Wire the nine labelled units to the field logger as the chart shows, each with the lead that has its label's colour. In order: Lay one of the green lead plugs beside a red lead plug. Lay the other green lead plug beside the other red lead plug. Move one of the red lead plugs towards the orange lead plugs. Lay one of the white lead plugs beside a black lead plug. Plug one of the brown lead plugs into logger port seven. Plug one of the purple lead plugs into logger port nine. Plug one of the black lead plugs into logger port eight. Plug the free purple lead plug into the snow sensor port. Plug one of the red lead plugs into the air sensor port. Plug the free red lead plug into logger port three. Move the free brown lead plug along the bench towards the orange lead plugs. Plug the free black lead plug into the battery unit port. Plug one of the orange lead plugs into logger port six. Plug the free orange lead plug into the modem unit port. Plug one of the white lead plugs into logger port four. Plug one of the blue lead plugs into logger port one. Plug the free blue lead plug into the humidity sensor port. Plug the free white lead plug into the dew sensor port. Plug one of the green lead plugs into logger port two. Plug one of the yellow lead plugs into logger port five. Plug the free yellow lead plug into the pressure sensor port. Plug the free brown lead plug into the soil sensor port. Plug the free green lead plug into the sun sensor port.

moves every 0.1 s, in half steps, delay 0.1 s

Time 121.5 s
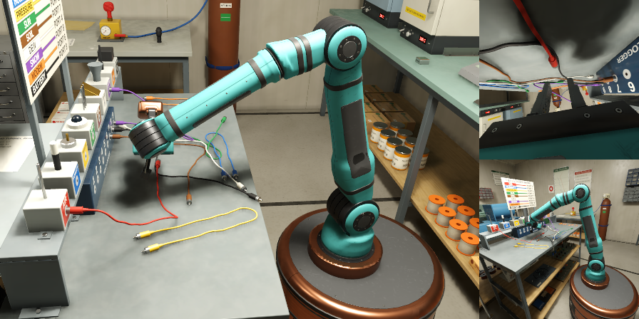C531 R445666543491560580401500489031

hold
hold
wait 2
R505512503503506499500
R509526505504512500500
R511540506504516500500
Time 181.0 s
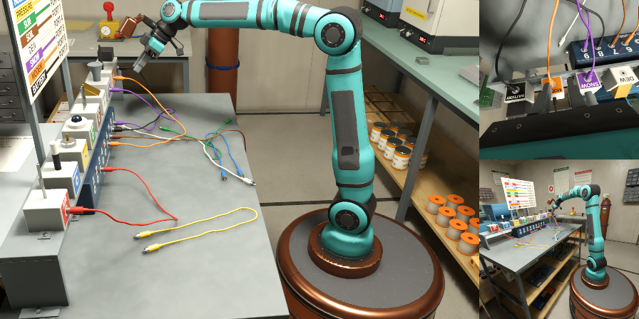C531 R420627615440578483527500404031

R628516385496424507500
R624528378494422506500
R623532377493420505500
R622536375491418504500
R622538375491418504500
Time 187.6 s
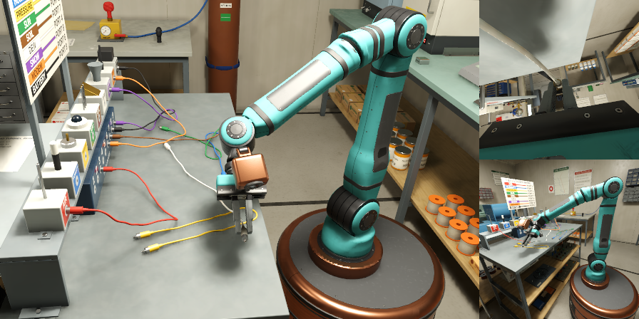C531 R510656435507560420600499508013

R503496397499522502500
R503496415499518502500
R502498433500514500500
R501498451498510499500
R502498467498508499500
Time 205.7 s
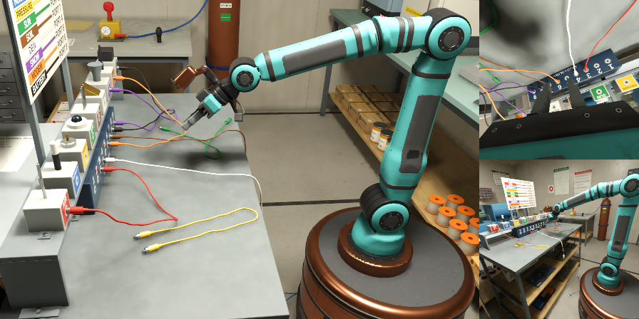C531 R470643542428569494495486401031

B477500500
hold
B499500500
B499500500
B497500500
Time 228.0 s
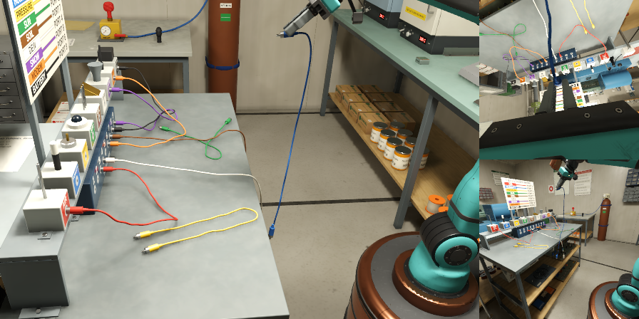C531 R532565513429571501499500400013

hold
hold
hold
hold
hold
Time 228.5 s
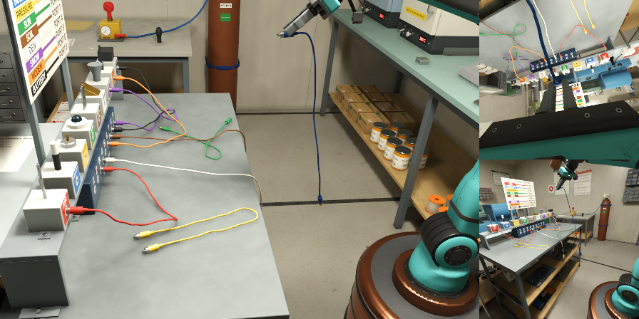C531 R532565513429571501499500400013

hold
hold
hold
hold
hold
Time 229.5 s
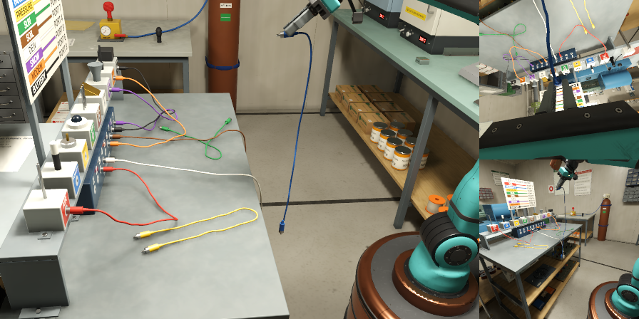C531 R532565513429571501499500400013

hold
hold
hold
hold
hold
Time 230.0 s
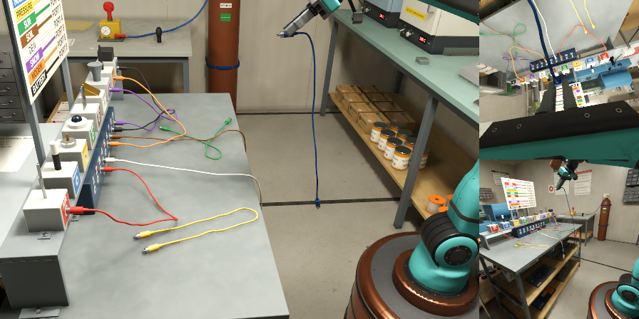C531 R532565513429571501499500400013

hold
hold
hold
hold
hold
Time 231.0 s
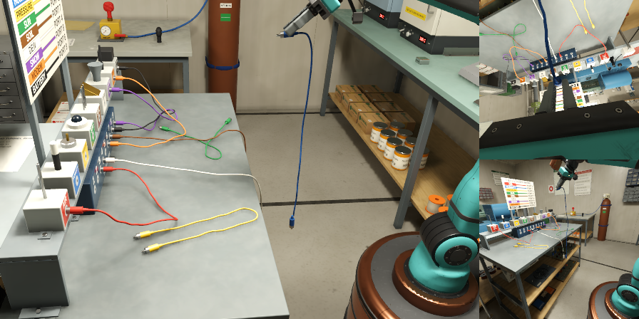C531 R532565513429571501499500400013

R480496494
R451494485502498501500
R407498470501496503500
R371502460501492503500
R349508455500492504500
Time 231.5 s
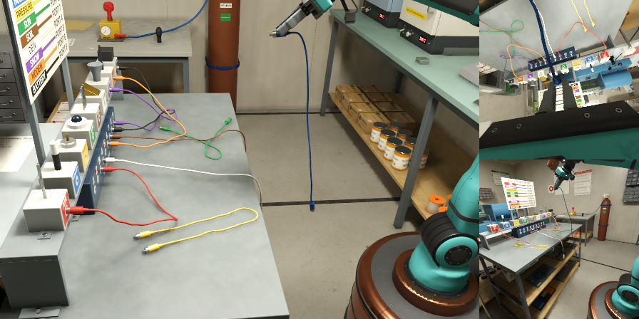C531 R525564511429570500500500400013

R339516454499492506500
R337532453499492506500
R339546457499494506500
R345564462500494504500
R352580466499494502500
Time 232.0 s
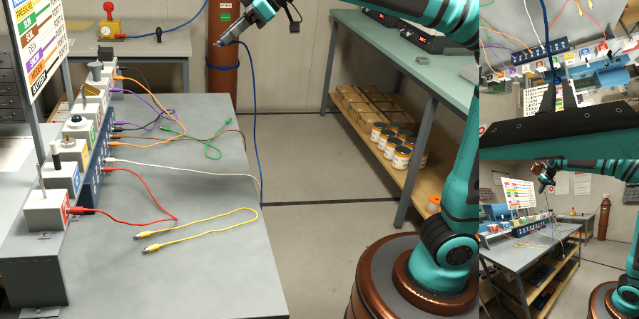C531 R491570501427569496505500400013

R366600471500494496500
R383618476499496488500
R418642483502496476500
R451660490503496465500
R476668494503496465500
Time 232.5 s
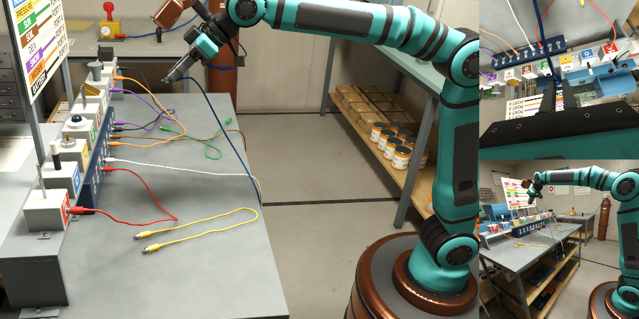C531 R463592495431572494509500400013

R481672497503498474500
R468668496502498492500
R448662495500498509500
R430654492498498521500
R416644491496500528500
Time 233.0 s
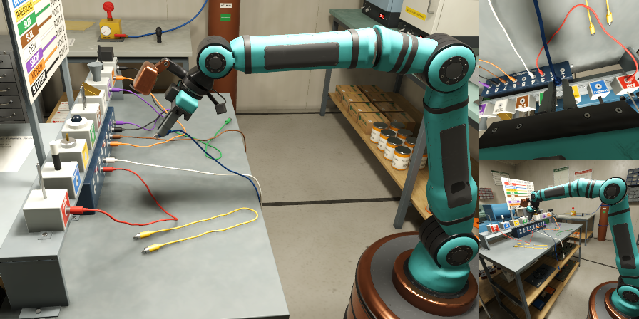C531 R456628494443582494511500401013

R412628491496500532500
R410612490496500532500
R412594491497498530500
R414576490497500526500
R422556492499500520500
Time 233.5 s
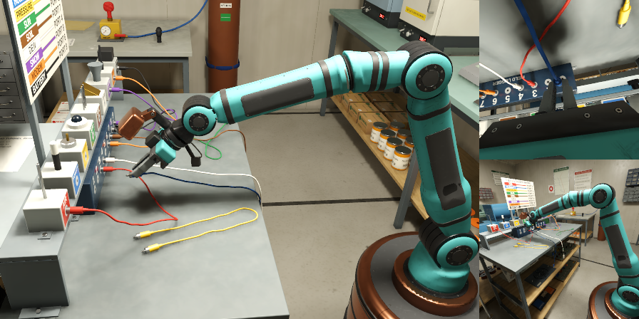C531 R439654492428569492511500401013

R431538493499500515500
R448520495
R463510496
R481500497
hold
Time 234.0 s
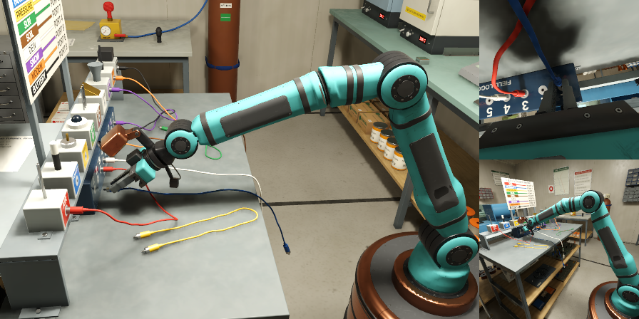C531 R423665490421560491512500401013

hold
hold
hold
hold
hold
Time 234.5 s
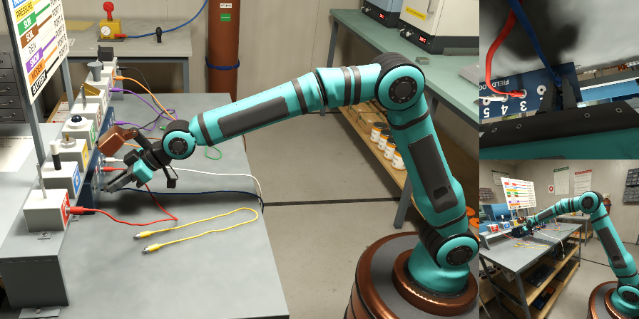C531 R422665490421560491512500401013

hold
hold
hold
hold
hold
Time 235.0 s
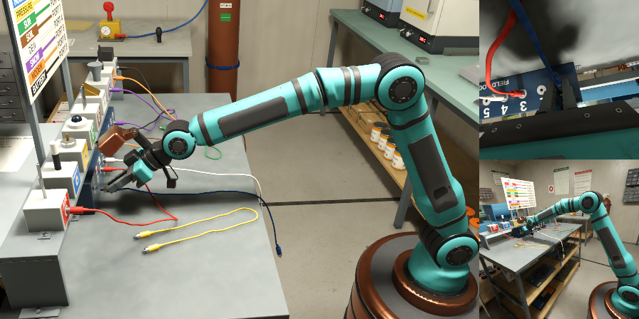C531 R422665490421560491512500401013

hold
hold
hold
hold
hold
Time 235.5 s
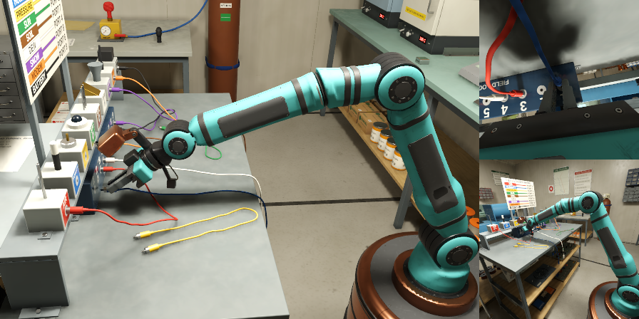C531 R422665490421560491512500401013

hold
hold
hold
R496494498500500504500
R491492495499500506500
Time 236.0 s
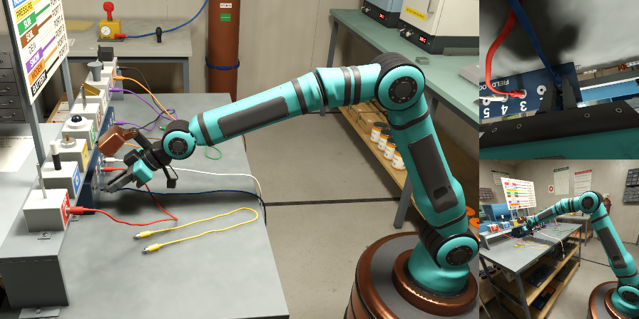C531 R422665490421560491512500401013

R487492495
R484494496
R483496498
R483496498
R483496498
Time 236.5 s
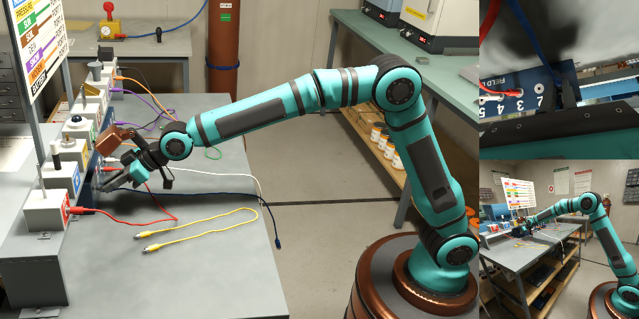C531 R419664489419558490512500401013

R480496499
R479496498
R474496497
R479498498
hold
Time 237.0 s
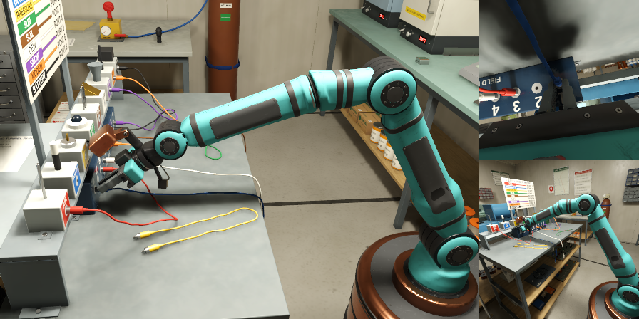C531 R416664489420559491512500401013

hold
hold
hold
R491498500
R498498499
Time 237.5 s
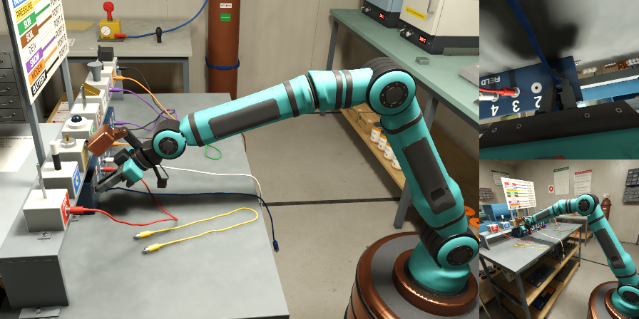C531 R416664489420560491512500401013

R502498501
R506498501
hold
hold
hold
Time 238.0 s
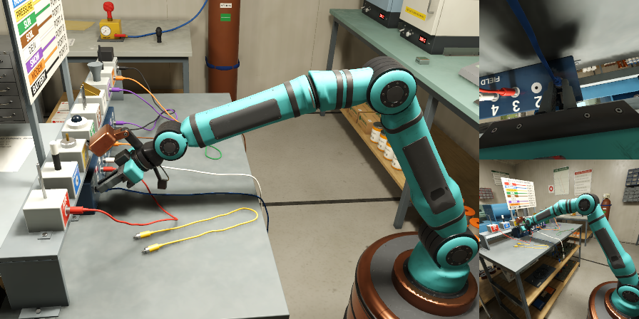C531 R416664489419558490512500401013

hold
hold
hold
hold
hold
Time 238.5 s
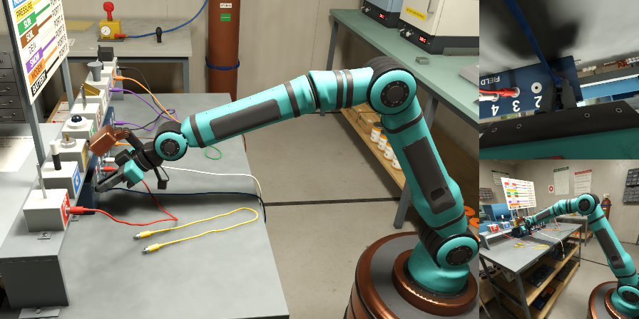C531 R416664489419557490512500401013

hold
hold
hold
hold
hold
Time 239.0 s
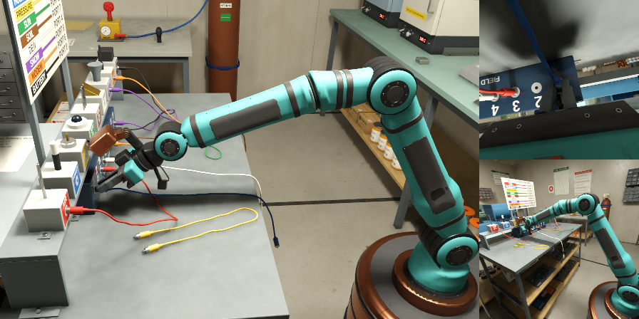C531 R416664489419557490512500401013

R506498501
hold
hold
hold
hold
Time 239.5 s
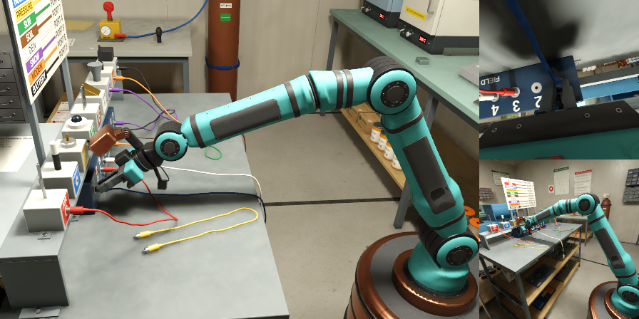C531 R416664489419557490512500401013

hold
hold
hold
hold
hold
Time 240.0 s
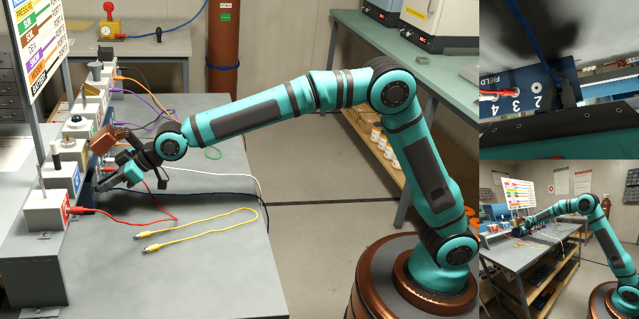C531 R416664489419557490512500401013

hold
hold
hold
hold
hold
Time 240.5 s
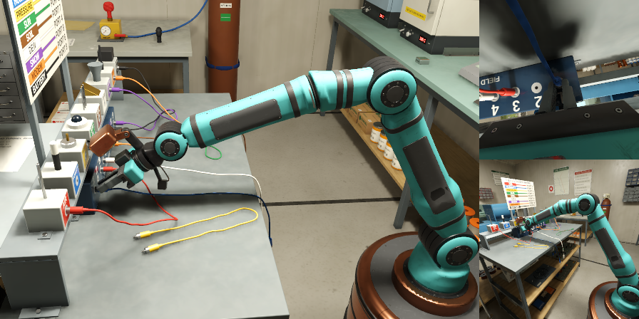C531 R416664489419557490512500401013

hold
hold
hold
hold
hold
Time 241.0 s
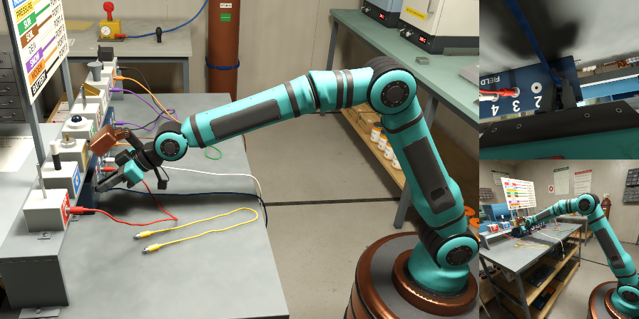C531 R416664489419557490512500401013

hold
hold
hold
hold
hold
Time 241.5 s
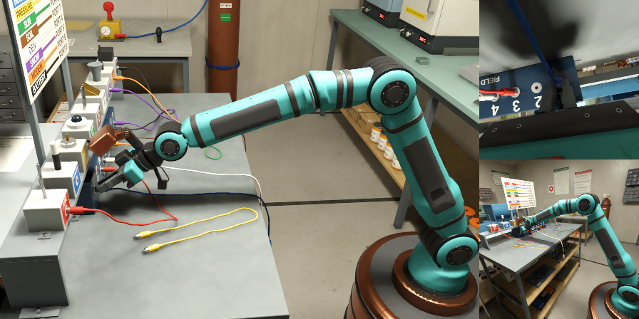C531 R416664489419557490512500401013

hold
hold
hold
hold
hold
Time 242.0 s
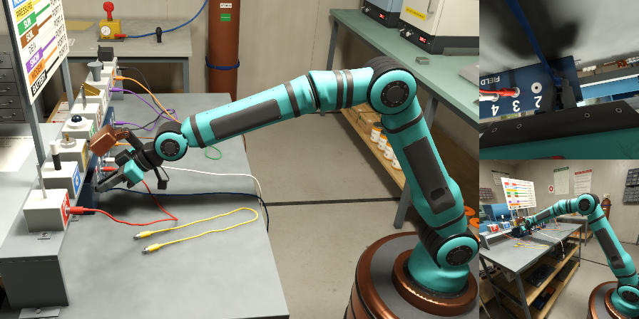C531 R416664489419557490512500401013

hold
hold
hold
hold
hold
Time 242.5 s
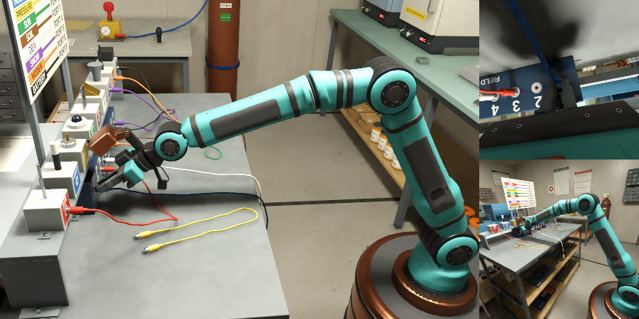C531 R416664489419557490512500401013

hold
hold
hold
hold
hold
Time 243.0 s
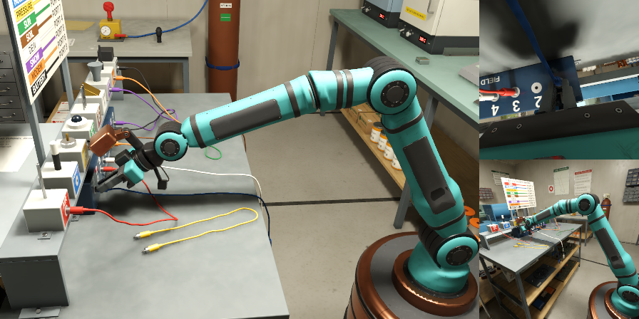C531 R416664489419557490512500401013

hold
hold
hold
hold
hold
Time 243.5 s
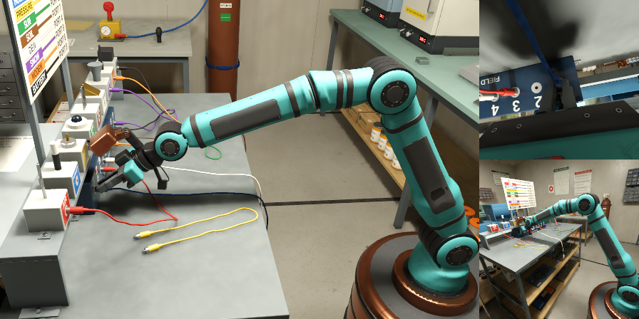C531 R416664489419557490512500401013

hold
hold
hold
hold
hold
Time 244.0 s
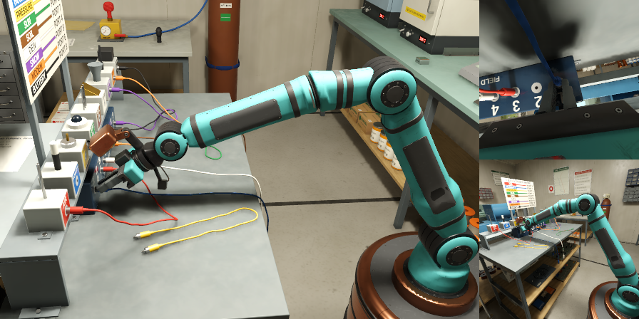C531 R416664489419557490512500401013

hold
hold
hold
hold
hold
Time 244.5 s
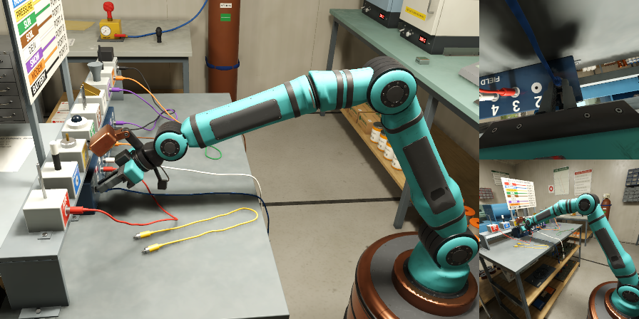C531 R416664489419557490512500401013

hold
hold
hold
hold
hold
